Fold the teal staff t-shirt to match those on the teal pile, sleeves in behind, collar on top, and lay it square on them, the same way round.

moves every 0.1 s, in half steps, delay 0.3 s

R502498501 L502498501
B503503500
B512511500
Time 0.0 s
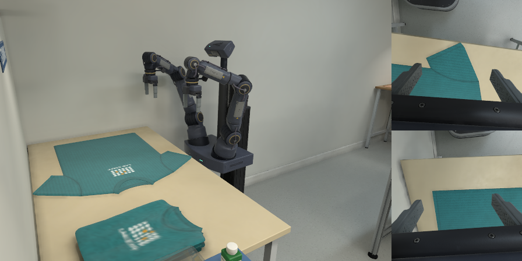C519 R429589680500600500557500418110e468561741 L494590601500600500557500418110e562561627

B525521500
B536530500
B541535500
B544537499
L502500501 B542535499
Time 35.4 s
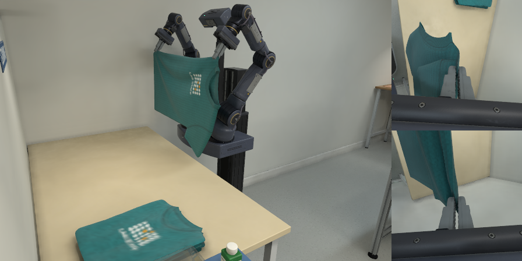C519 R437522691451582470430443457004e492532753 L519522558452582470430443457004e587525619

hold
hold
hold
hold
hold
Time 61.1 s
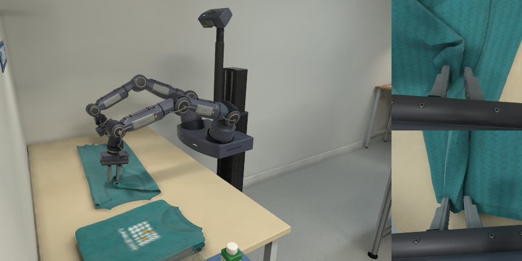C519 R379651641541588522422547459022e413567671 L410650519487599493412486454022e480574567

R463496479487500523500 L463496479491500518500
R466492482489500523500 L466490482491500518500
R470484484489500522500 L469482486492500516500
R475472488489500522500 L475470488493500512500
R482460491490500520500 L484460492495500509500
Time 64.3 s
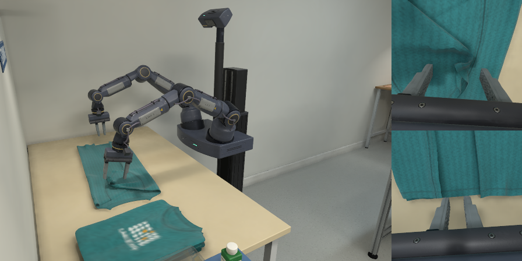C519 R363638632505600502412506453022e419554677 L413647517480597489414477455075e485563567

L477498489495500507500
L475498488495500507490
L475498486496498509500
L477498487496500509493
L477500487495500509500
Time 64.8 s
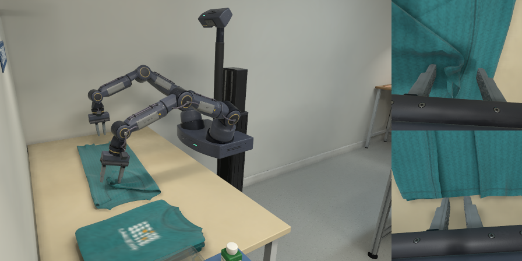C519 R363638632505600502412506453022e419554677 L408649515476596487415472456058e483568566

L475498488495500509493
L475500488495500509500
L475498488496500509493
L477500489496500509500
L477500487495500509494
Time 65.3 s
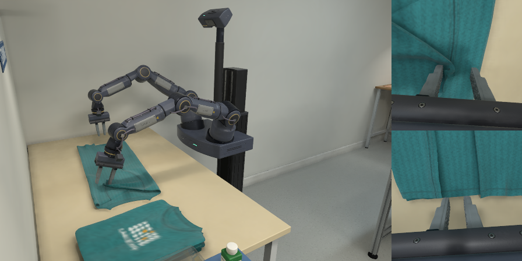C519 R363638632505600502412506453022e419554677 L401649511469593483417464457043e481573566

L479502488495500509500
L483498489
L484486492498500506500
L485472494498500506500
L493456497
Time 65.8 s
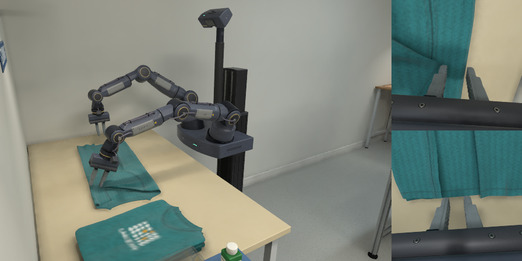C519 R363638632505600502412506453022e419554677 L394650507462590480420457458030e479580565

L501448503
L507444505501500498500
L510450506
L509470505501500498500
hold
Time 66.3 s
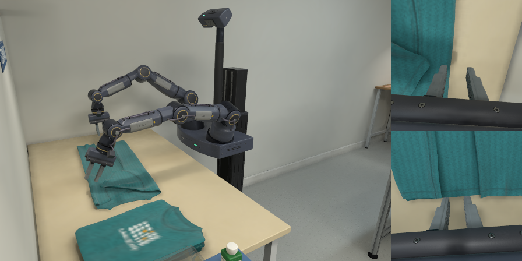C519 R363638632505600502412506453022e419554677 L392641506460589479421455459030e478584565

hold
hold
hold
R502488501e499492497 L506490502e496504500
R502474501e499478497 L506474502e496490500
R502458501e499464497 L503456503e498474499
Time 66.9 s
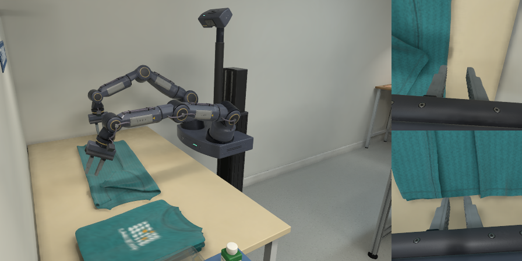C519 R363638632505600502412506453022e419554677 L392636506461590479421456458030e478582566

R504446501e501456498 L505446504e498464499
R502444501e501456498 L506446502e498466499
R502450501e499460497 L506450502e498466499
R502454501e499460497 L506454502e498464499
R502458501e499462497 L505458504e498464499
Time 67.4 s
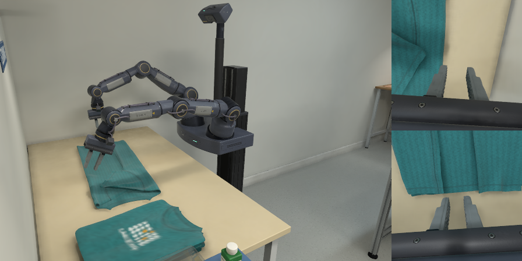C519 R363630632505600502412505453022e419546677 L392628506461590480420456458030e478576566

R502464501e497464497 L505464504e500460500
R502478501e494476498 L505478504e500470500
hold
hold
hold
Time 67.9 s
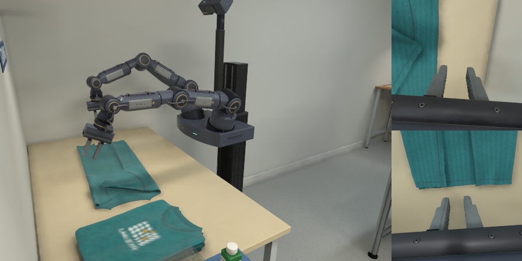C519 R363619632505600502412505453022e419535677 L392616506461590479420456458030e478565566

hold
hold
L507498505
L509498505 B502500500
L512496507 B504500500
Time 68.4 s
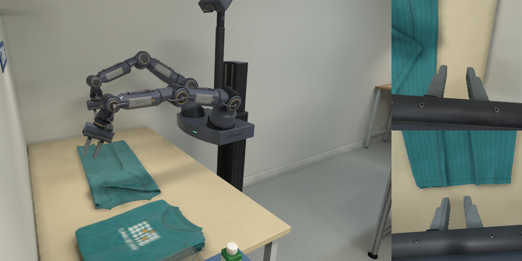C519 R363618632505600502412505453022e419534677 L392616506461590479420456458030e478563566

L513498510 B507500500
L516498513 B509500500
L520498514 B511500500
L522498515 B512500500
L526498516 B513500500
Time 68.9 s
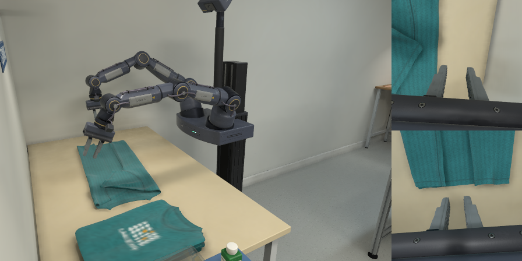C519 R362618631505600502412506453022e417534676 L393616506461590479421456458030e479556565

L525498518 B514500500
L527498519 B515500500
L528498517 B516500500
L529498518 B517500500
L529498520 B517500500
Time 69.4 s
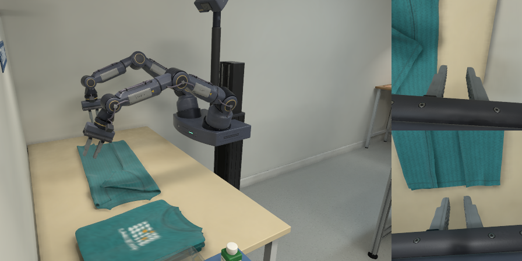C519 R356618628505600502412506453022e412534672 L393616507461590479421456458030e478544563

L529496520 B516500500
L527496519 B516500500
L528498517 B515500500
L524500516 B514500500
L522498515 B513500500
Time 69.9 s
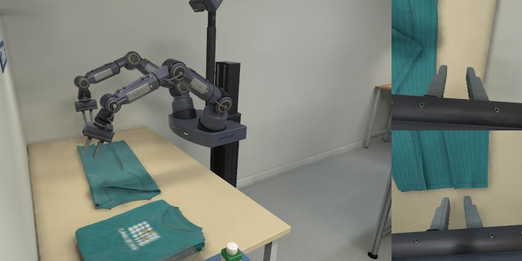C519 R349618623505600502412506453022e405534667 L392616506461590479421456458030e476534560

L518496514 B511500500
L515498510 B509500500
L513498510 B507500500
L512498507 B506500500
hold
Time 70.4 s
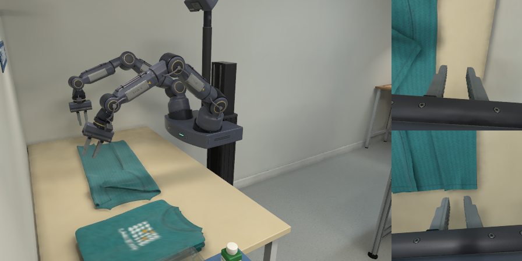C519 R343618619505600502412506453022e399534664 L392616506461590479421456458030e474528558

hold
hold
hold
hold
hold
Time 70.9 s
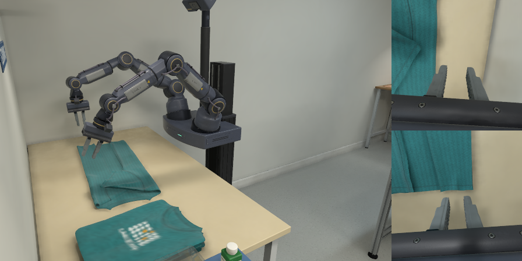C519 R341618617505600502412506453022e397534662 L392616506461590479421456458030e473526557

R501500503500488500504 L511498521504488500500
R500502504499476502503 L522496543508476501504
R500504506499470502500 L526494560510472502500
R498504506499470502500 L528496567510472502500
R499506504499470502500 L526496572511472500500
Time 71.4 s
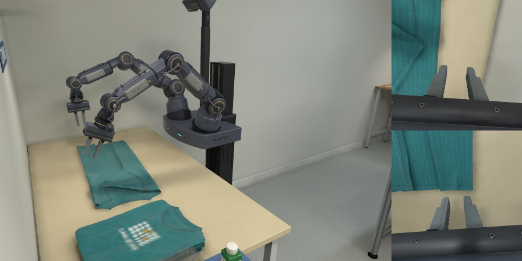C519 R341618617505600503414506449022e397534662 L393616508462590479423457453030e473526558

R499508504499470502500 L525496579511470500505
R500508506499470502500 L525498585511470500500
R500508506499470502503 L522498588509472499500
R499508504499470502500 L518500597511472500500
R498510506499470502505 L516500601511472500500
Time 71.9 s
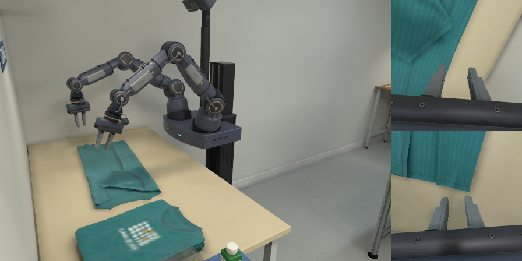C519 R340620619503600503429504429025e396534664 L399615525466592478437461433035e474516571

R498512506499470502500 L512502606511472500500
R500512506499470502500 L508504611511472500500e489494588
R499514504499470502500 L503506613511472500500e487500589
R499514504499470502500 L499506613511472500500
R499516504499472502500 L494510614511472500500
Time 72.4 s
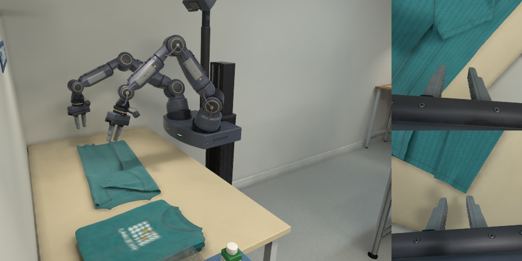C519 R339623620500600503454503411030e395535665 L403615553472594479459468415035e474510589

R500516504499470502503 L491512617511472500504
R499518504499470502500 L488514618511472500500
R499518502499470502505 L486516613510472502500
R499520502499470502500 L482520611510470502500
R501518503499472502500 L479520603511472500500
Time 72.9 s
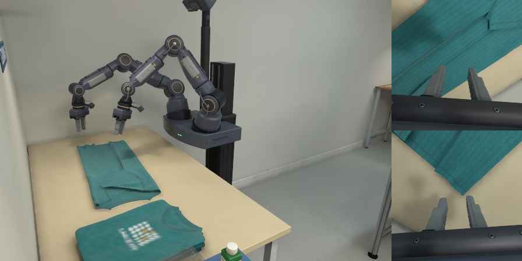C519 R339628621499600502479502402030e394537667 L401618582477595481482477404035e472511612

R501520503499470502500 L477524603511472500500
R501520503499470502500 L478526595511472500500e486544559
R501520503499470502500 L478528590512472502500e485546554
R500520500499470502503 L478528584512472502500
R500520500499470502500 L480530574510472502500
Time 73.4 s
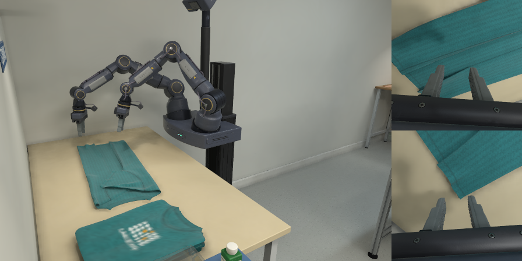C519 R338633622497600501506501400035e392539668 L396624610481597484508485401039e469519631

R502522501499470502505 L478532567511472500500
R502522501499470502500 L480534561513472501500
R502520501499472502500 L482532553510472502500
R502518501499478502500 L484534545508478501500
R502518501499486502500e490518509 L487534540506486502500
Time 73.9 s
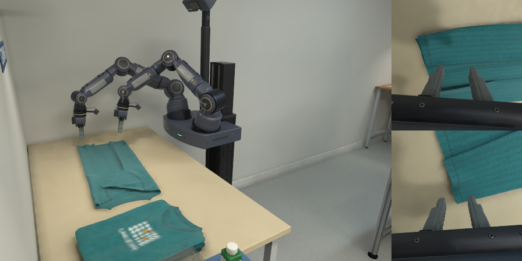C519 R337640622496600499533500406039e390543670 L389632631484598489533494406039e465531643

R503518499500492500500e492520505 L488534532504494501500
R503518499 L489532528502498501500
R502514501 L493530519
R502512501 L494530515
R502514501 L496528511
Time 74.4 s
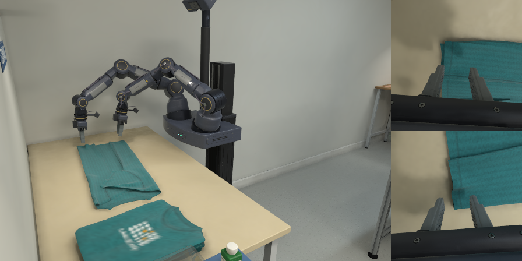C519 R337645622495600498547500412040e388546672 L385641641485599491547499411039e461541647

R503512499 L497524507
L500514504
L502504501
hold
R502498501
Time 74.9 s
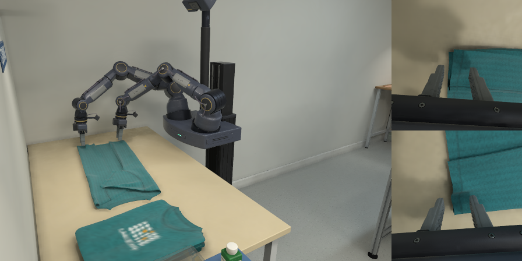C519 R337649622495600498547500412040e388549671 L383649645485599492547500412039e459548649

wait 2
L501496498
hold
L501498496
hold
L503498499
hold
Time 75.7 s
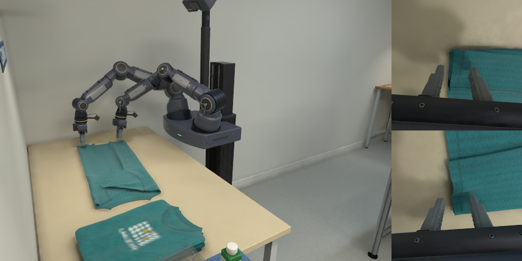C519 R337649622495600498547500412040e388549671 L383649645485599492547500412039e458548648

R507500492 L505502493
R516506476 L511508483
R518516471 L512516479
R513524477 L509522482
R507528488 L506526490
R504526495 L504524495
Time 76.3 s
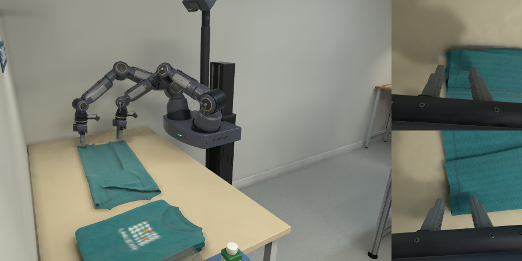C519 R338650620495600498547500412040e388549669 L384650643485599492547500411039e458548648

R503520499 L503518499
hold
R504512500 L503512499
R504510500 L503510499
R504508500 L504508500
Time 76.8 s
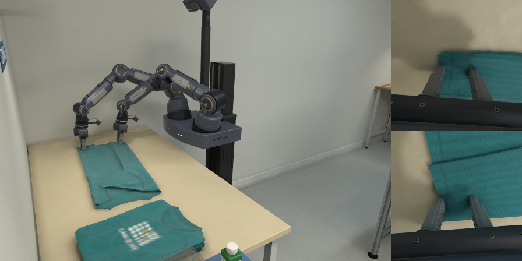C519 R340654617495600498547501411040e387553666 L385654641484598492546500411039e457550647

R504506500
L504506500
R504504500
hold
L504504500
hold
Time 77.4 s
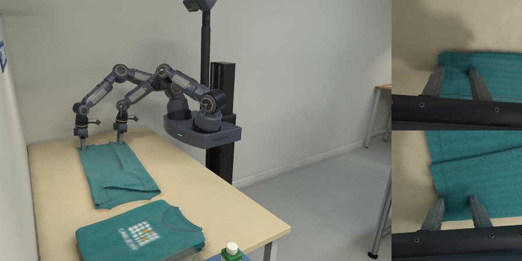C519 R340654617495600498547501412040e387553666 L385654641485598492546500411039e457550647

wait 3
R505504498500500500496 L505506498500500500497
L506506496
R507506494498500499492 L507506494500500500493
R507506494 L507506492
R507504492500500500490 L507506492498500499490
R507506494 L507506492
R507506494500500500494 L508506490
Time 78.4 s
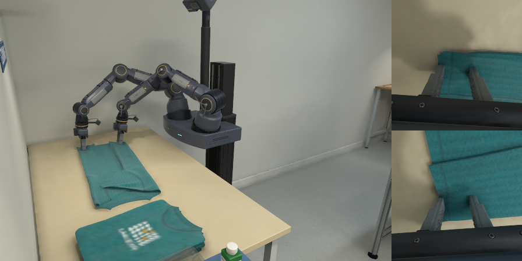C519 R340654617495600498546500411039e387552666 L385654641484598492546500411039e457549647

R508504495 L507506492500500500493
R508506495498500499496 L505506491501500498490
R508506495 L507506492
R507506494501500498495 L507506492498500499496
R507504492 L507506492
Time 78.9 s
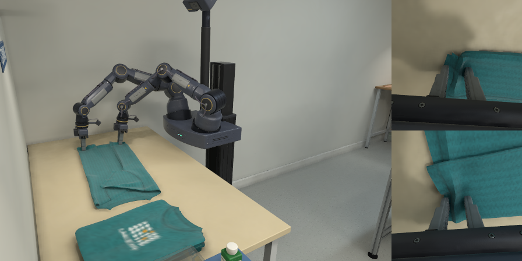C519 R340654616495600498546501411024e388552665 L385654639484598492546500411025e457548646

R507504494500500500492 L507506492498498499491
R507506494500500500492 L507506492500498500492
R508506497500500500494 L507506494500500500495
R508506497498500499494
hold
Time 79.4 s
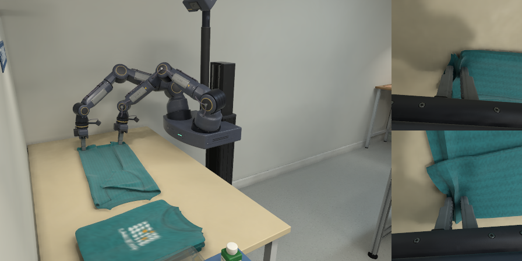C519 R341654614495600498546500411012e388552664 L386654638484598492547500411008e457547646

hold
hold
R504504500
hold
R504506500
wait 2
R507494494501500498500 L507494492499500497500
R510480491 L509482488
R510466485503500499500 L510468485
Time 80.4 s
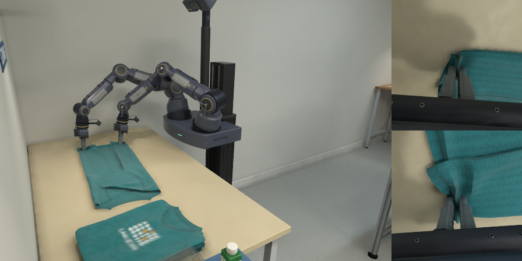C519 R341654614495600497546500411009e388552664 L386654637484598492546500411004e457547646

R511456483 L513458484
R515452478 L514454480
R516452476 L516452476
R518448471 L516450470
R519450469 L519450467
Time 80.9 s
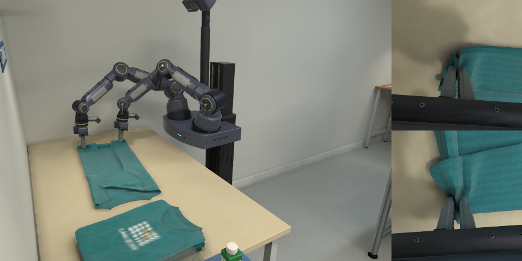C519 R343648611496600498546501411008e389549663 L388648634485599492546500411004e459542644

R520450465 L520452465
R521454463 L521452463
R523456462 L522456461
R523460462 L524460460
R522462461 L523464462
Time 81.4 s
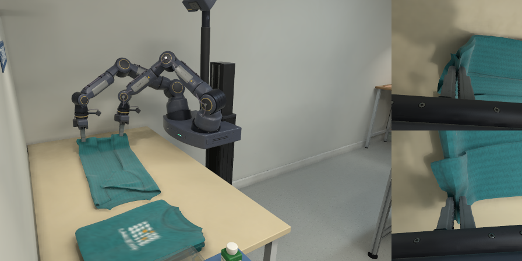C519 R346637604496600498546500411008e393543660 L391637628485599492546500411004e463531640

R520468465 L520470465
R518474471 L518474471e511482489
R516480474 L516478474
R512488485 L510488485
hold
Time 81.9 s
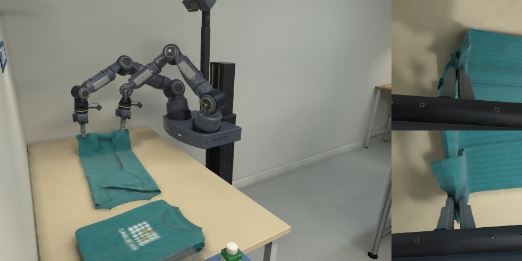C519 R352626594496600498546501411008e397539655 L397626617485599492546500411004e468522634

hold
hold
hold
B501505500
B502513500
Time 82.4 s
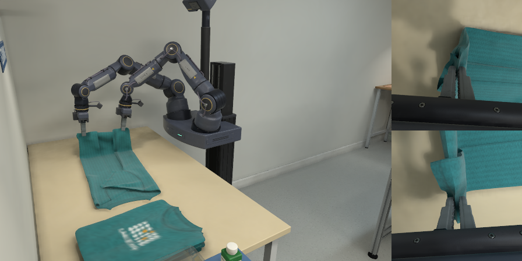C519 R354623590496600498546501411008e398539653 L399624614485599492546499411004e470520633

B503524500
B504534500
B505544501
B506552501
B507559501
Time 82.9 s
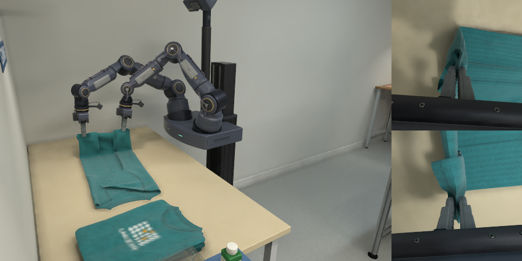C519 R356623586496600498546500411008e400539648 L401624609485599491546499411004e472520628

R503498499 B507564500
B508568500
B508571501
B508570501
B508570501
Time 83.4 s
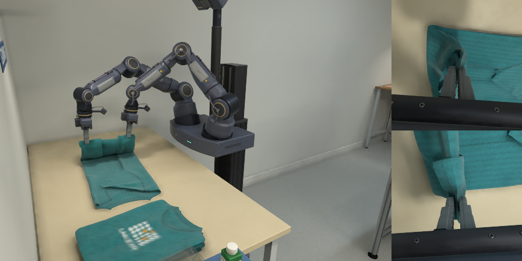C519 R369623561496600498547500412008e413539623 L414624584485599492547499412004e485520604

B508567501
B507561501
B507554500
B506547500
L501498503 B504539501
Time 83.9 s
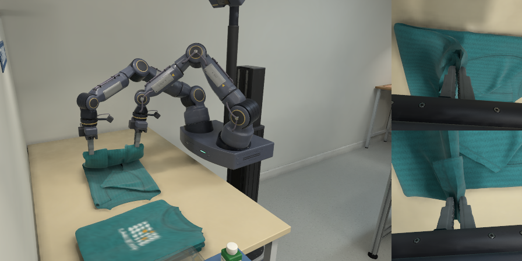C519 R387623528496600498547501412008e430539591 L431624552485599492547500412004e502520572

B503529501
B502518500
B501508500
hold
hold
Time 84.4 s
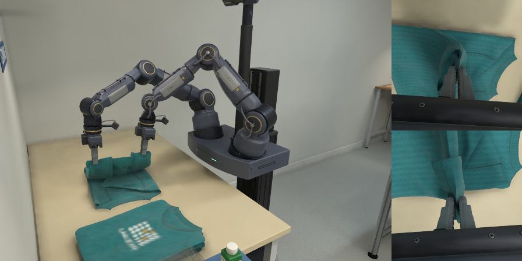C519 R398623507496600499547501412008e441539570 L443623531485599492547500412004e513519551

hold
hold
R507506492501500503500 L507506492502500501500
R510516487 L510514487503502503500
R514522482503502503500 L512522479505502504500
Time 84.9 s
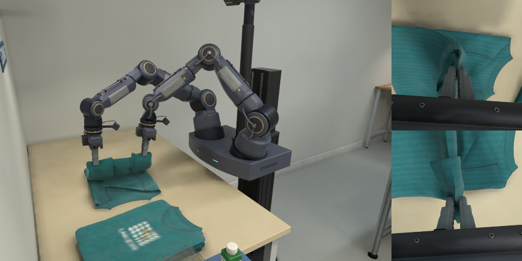C519 R398623506496600498547500412008e442539568 L443624530485599491547499412004e514520549

R512526479504502506500 L513526477505500504500
R516528474504500506500 L515530474506500502500
R516532474505500504500 L516532474507500503500
R516534474505500504500 L517532472507500505500
R516536474507500505500 L517534472507500505500
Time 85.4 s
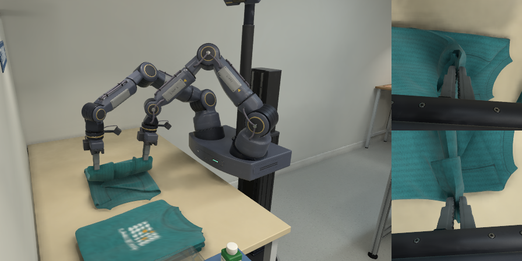C519 R400628502493600500546503411008e443541564 L445628526483598494546503411004e513519545

R516534474506500507500 L515536474507500503500
R516534474506500507500 L515536474507500503500
R516536476505500504500 L514536475507500505500
R515534478505500504500 L513534477505500504500
R511530483505500504500 L512530481506500502500
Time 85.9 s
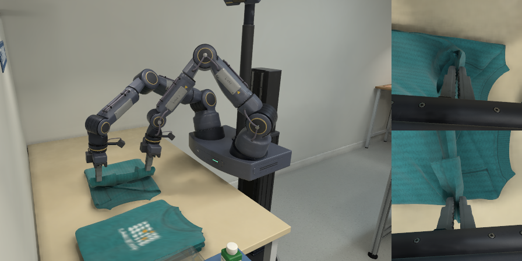C519 R404637496489599505546510412008e446547555 L449637519480598500546510412004e508519534

R510526485505498504500 L510526485506500502500
R509524488505500504500 L510522487505500504500
R508520490503500503540 L509520488503500503540
R505508493496500500540 L505510493496500499540
R503500499489500496540 L503502499491500495540
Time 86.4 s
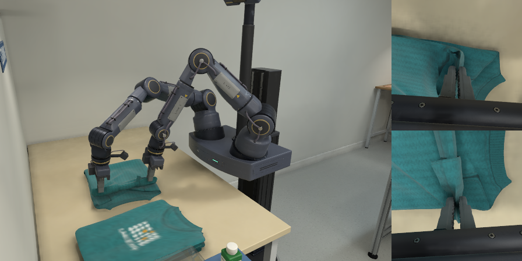C519 R407646490486598510546515412008e449555547 L451646513478597506546516412004e504522521

R501498503486500492540 L500498504486500492540
R502496501486500492540 L501498503486500492540
R502496501486500492500 L502498501484500492527
R502496501486500492500 L503496499486500492500
L502496501491500496500
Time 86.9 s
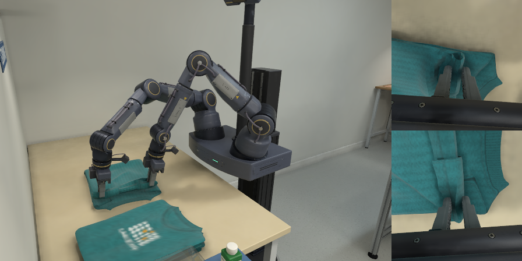C519 R407649489487599505546511412024e448556548 L452649512480598502546511412023e502524524

R502498501496500499500
hold
hold
hold
hold
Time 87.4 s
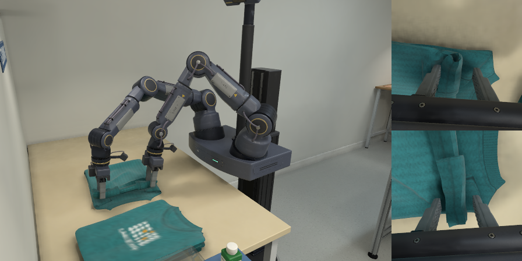C519 R407648489492600496546500411050e445554553 L452648512484598492546500411050e502526535

hold
L501500503
hold
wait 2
R506500496 L504500495501500496500
R509502488 L509502488503500493500
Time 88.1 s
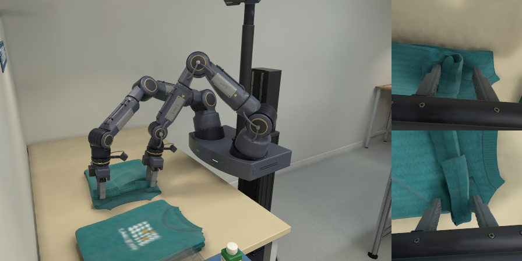C519 R407648489492600496546500411050e445554553 L452648512484598492546501411050e502526535

R512504481 L512504481
R513502477 L514504480
R516502476 L516502476
R517500472 L516500474
R516500474 L515500472
R517500472 L517500472
